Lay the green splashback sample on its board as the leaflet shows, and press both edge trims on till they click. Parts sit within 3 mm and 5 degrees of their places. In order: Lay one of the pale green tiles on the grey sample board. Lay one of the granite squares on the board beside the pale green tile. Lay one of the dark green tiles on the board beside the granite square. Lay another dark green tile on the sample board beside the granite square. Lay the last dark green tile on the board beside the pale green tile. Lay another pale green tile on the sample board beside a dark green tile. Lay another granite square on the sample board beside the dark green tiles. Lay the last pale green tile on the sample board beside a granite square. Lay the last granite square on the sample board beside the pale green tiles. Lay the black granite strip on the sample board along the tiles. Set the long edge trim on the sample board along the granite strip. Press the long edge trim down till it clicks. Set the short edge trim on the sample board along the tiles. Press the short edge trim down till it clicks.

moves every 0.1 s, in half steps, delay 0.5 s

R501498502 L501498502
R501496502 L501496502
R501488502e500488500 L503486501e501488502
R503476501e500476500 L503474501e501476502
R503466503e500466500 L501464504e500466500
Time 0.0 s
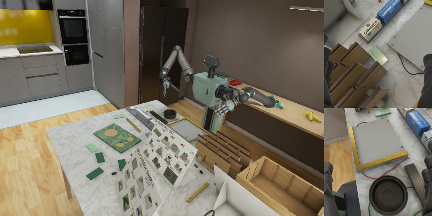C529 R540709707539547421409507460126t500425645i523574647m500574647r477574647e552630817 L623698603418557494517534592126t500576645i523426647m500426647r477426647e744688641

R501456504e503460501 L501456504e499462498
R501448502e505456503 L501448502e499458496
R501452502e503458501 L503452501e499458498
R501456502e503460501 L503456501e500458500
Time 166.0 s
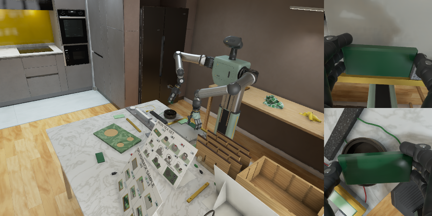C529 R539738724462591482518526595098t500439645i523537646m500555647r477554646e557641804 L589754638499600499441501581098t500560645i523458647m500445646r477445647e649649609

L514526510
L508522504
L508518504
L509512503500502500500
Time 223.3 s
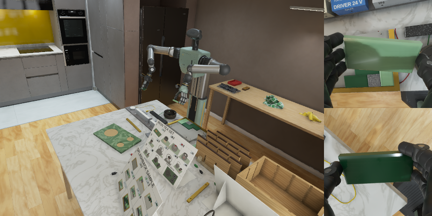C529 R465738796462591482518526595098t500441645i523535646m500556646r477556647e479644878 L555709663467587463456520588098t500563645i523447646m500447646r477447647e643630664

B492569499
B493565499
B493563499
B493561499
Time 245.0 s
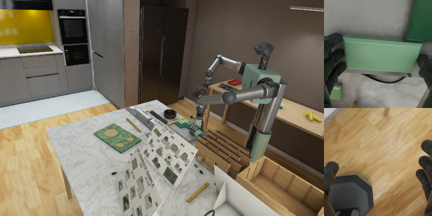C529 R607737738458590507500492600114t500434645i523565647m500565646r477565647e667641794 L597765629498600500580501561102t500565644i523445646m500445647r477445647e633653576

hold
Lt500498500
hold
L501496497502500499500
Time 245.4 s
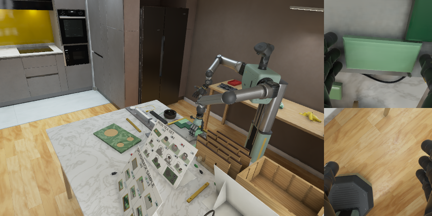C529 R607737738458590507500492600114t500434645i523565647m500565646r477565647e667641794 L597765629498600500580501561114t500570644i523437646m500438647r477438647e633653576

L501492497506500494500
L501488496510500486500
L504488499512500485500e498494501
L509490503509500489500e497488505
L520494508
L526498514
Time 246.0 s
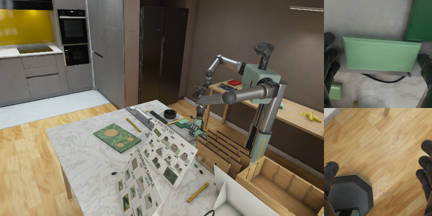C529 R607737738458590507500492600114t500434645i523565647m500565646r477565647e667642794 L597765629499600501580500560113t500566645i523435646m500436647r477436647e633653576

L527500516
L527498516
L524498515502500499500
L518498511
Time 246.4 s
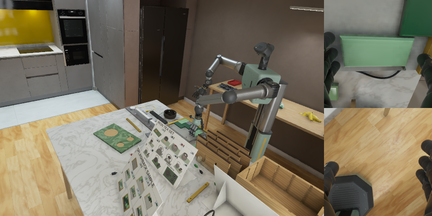C529 R607737738458590507500492600114t500434645i523565647m500565646r477565647e667642794 L599763630509599507579488560113t500566645i523435646m500436647r477436647e633652575

L510500505
hold
L501498496
L497498491
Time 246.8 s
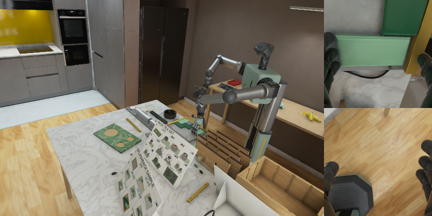C529 R607737738458590507500492600114t500434645i523565647m500565646r477565647e667642794 L604763634509599508579488560113t500566645i523435646m500435647r477435647e633652575

L497500491
hold
hold
hold
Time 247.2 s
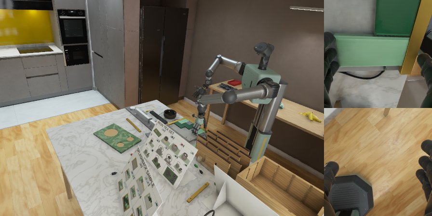C529 R607737738458590507500492600114t500434645i523565647m500565646r477565647e667642794 L605763635509599508579488560114t500566645i523434646m500434647r477434646e633652575

L497474492t500497500i500504500m500503500r500504500
L492454482t500493500i500508500m500507500r500507500
L475450464499494504500t500490500i500510500m500509500r500510500
L461460446497488509500t500490500i500506500m500510500r500510500
L447468431496486512500i500506500m500505500r500505500
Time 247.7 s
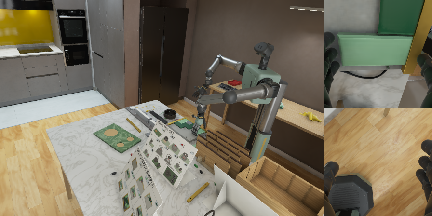C529 R607737738458590507500492600114t500434645i523565647m500565646r477565647e667642794 L604763634509599508579488560113t500566645i523435646m500435647r477435647e633652575

L441480425496484514500t500495500i500505500m500505500r500504500
L436484424496482514500t500501500m500502500r500503500
L438486424496482514500t500504500m500501500r500501500
L436484424497482516500t500501500m500501500r500501500
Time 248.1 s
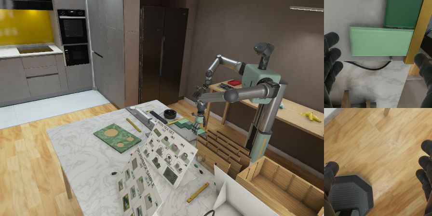C529 R607737738458590507500492600114t500434645i523565647m500565646r477565647e667642794 L602756630508599508578489561101t500560645i523442646m500441647r477442647e634647571

L438484424497482516500t500499500i500501500r500501500
L438484424496482514500t500490500i500505500m500505500r500505500
L440486421496482514500t500497500i500500501m500501500r500500501
L445488419498480511500t500498500i500499500r500499500
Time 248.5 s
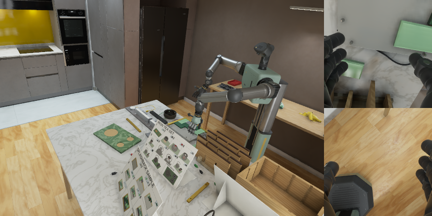C529 R607737738458590507500492600114t500434645i523565647m500565646r477565647e667642794 L588751615497600506571498571089t500555645i523448646m500448647r477448647e637643564

L452492415497478509500t500501500i500498500
L465500408499478503500m500499500
L480506403501476496500
L496512402502474489500
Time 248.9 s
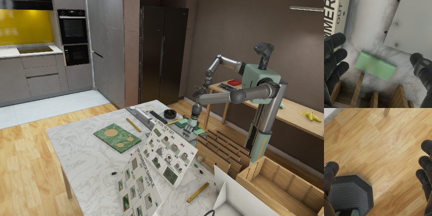C529 R607737738458590507500492600114t500434645i523565647m500565646r477565647e667642794 L575748600487599503561506579089t500556645i523449646m500449647r477449646e639642559

L510518406503476484500
L517520414504478482500
L517518427503482484500
L516510446502486489500
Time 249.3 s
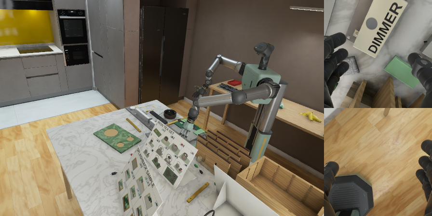C529 R607737738458590507500492600114t500434645i523565647m500565646r477565647e667642794 L562746579481598498546511588085t500553645i523449647m500450647r477449647e640644558

L513506464501490491500
L509502482
hold
hold
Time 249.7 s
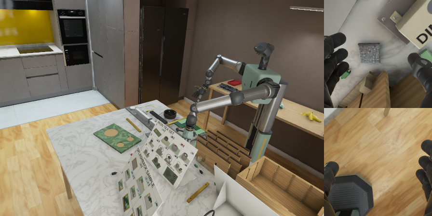C529 R607737738458590508500492600114t500434645i523565647m500565646r477565647e667642794 L563751558493600498530504595085t500553645i523449647m500450647r477449647e638647563

hold
hold
hold
L507498502
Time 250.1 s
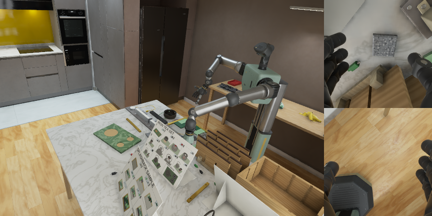C529 R607737738458590508500492600114t500434645i523565647m500565646r477565647e667642794 L565753550500600500523500597085t500553645i523449647m500450647r477449647e635653569

L509498501
hold
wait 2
L510518505t500496500i500504500m500503500r500504500
L516542509t500495500i500505500m500505500r500505500
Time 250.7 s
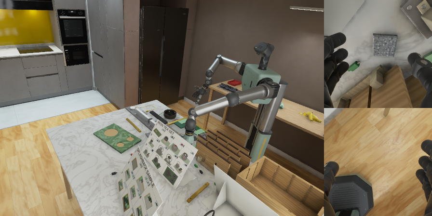C529 R607737738458590508500492600114t500434645i523565647m500565646r477565647e668642794 L565753550500600499523501597085t500553645i523449647m500450647r477449647e635653569

L518554511500498500500i500505500r500505500
L516554511498498501500i500505500m500505500r500505500
L513546508t500498500m500504500r500504500
L508536504t500498500
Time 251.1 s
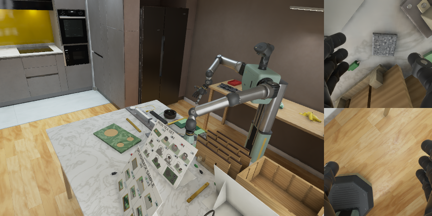C529 R607737738458590508500492600114t500434645i523565647m500565646r477565647e668642794 L565753550500600499523501597085t500553645i523449647m500450647r477449647e636653568

L507528502t500497500
L505522503t500499500i500501500r500501500
L504510499t500493500i500505500m500504500r500505500
Lt500499500i500501500m500501500r500501500
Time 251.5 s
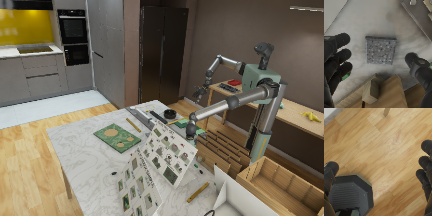C529 R607737738458590508500492600114t500434645i523565647m500565646r477565647e668642794 L568765552500600499522501598075t500548645i523455646m500455647r477455646e636659569

Lt500497500i500501500m500501500r500501500
Lt500493499i500502500m500502500r500502500
Lt500492499i500504500m500504500r500504500
Lt500485498i500508499m500508499r500508499
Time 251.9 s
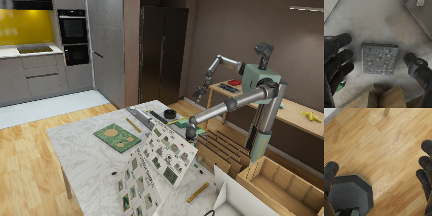C529 R607737738458590507500492600114t500434645i523565647m500565646r477565647e667642794 L568771552500600499522501598072t500547645i523457647m500457647r477457647e636665572

L506502500t500480497i500513499m500513499r500512499
Lt500481497i500513499m500513499r500512499
Lt500483497i500512499m500512499r500511499
Lt500484496i500509499m500514498r500513498
Lt500484496i500507499m500515498r500514498
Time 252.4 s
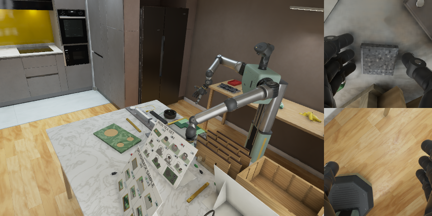C529 R607737738458590507500492600114t500434645i523565647m500565646r477565647e667642794 L568771553500600499522501598064t500542645i523459646m500459647r477461647e636666573

Lt500483496
hold
hold
L507476502
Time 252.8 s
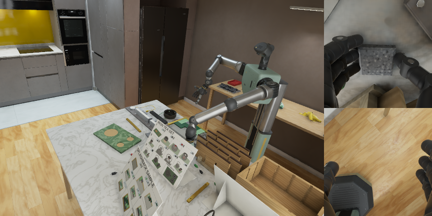C529 R607737738458590507500492600114t500434645i523565647m500565646r477565647e667642794 L568771553500600499522501598046t500531644i523473645m500466646r477467646e636666573

L507448502
L506424498499500503500
L508414499498500507500
L509404501496500514500
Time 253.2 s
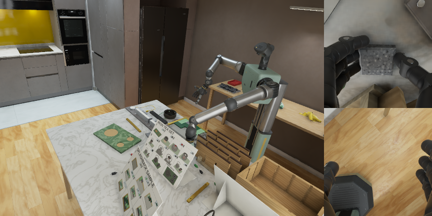C529 R607737738458590507500492600114t500434645i523565647m500565646r477565647e667642794 L568771552500600499522501598046t500531644i523480644m500467647r477468647e636666573

L509402501494500521500
L507400502493500528500
L506400504490500533500
L506402504490500533500
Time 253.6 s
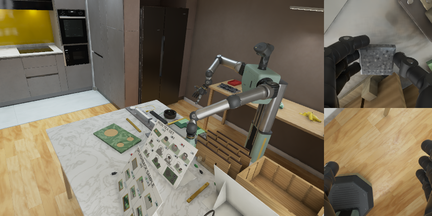C529 R606737738458590507500492600114t500434645i523565647m500565646r477565647e667642794 L568760552498600498522503597046t500530644i523480644m500467647r477468647e637655565

L506402504490500533500
L505410503489500531500
L503420503491502528500
L503438501494500521500
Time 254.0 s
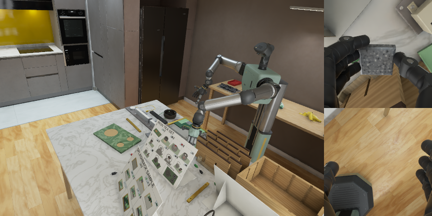C529 R607737738458590508500492600114t500434645i523565647m500565646r477565647e668642794 L569738552479598492521512597046t500531644i523480644m500467647r477468647e649637546

L503456501496500514500
L503478501498500507500
L502494499499500503500
hold
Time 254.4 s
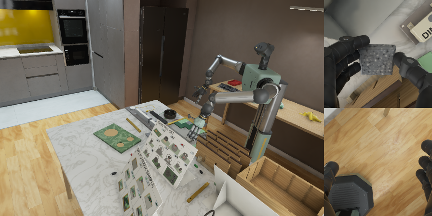C529 R607737738458590508500492600114t500434645i523565647m500565646r477565647e667642794 L569717553456589485516525596046t500531644i523480644m500467647r477468647e663628534

hold
hold
hold
L503498501
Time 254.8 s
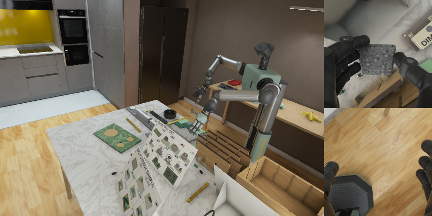C529 R607737738458590508500492600114t500434645i523565647m500565646r477565647e667642794 L569709553448584483514528595046t500531644i523480644m500467647r477468647e669627530

L501498502
hold
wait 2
B500500501
B503496507
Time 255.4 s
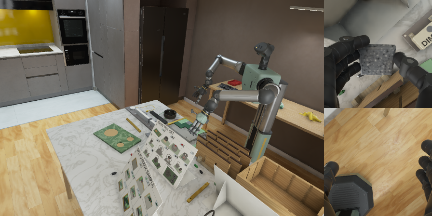C529 R607737738458590508500492600114t500434645i523565647m500565646r477565647e667642794 L569710553448584483514528595046t500531644i523480644m500467647r477468647e669627530

B508488518
B515479532
B521471544
B526465553
B530459563
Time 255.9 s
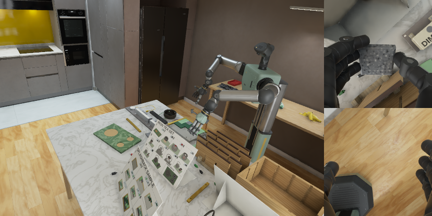C529 R606737738458590507500492600114t500434645i523565647m500565646r477565647e667642794 L569710552448584482514528595046t500531644i523480644m500467647r477468647e669627530

B533456569
B535454574
B537453575
B536454573
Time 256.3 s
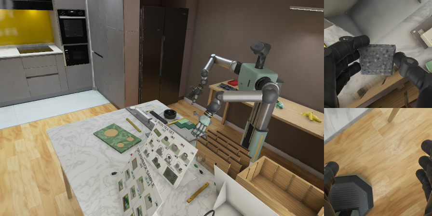C529 R591736733457590503489491599114t500434645i523565647m500565646r477565647e650642795 L574710545450584477503528596046t500531644i523480644m500467647r477468647e674627533

B535455572
B531459566
B527463557
B522470547
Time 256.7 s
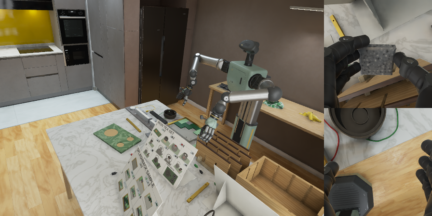C529 R563737721458590493468492594114t500434645i523565647m500565646r477565647e608642794 L586710533456584467483528594046t500531644i523480644m500467647r477468647e686627542

B516477536
B510486522
B504494510
hold
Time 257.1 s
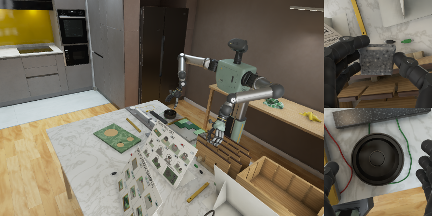C529 R538737702460590485449492586114t500434645i523565647m500565646r477565647e566642782 L599710523464584458464529589046t500531644i523480644m500467647r477468647e697627554

hold
hold
hold
hold
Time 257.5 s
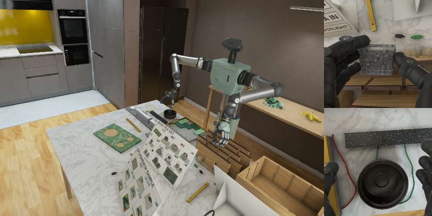C529 R528737692462590481441492580114t500434645i523565647m500565646r477565647e545642773 L607710520468584455455529585046t500531644i523480644m500467647r477468647e702627560

hold
hold
hold
hold
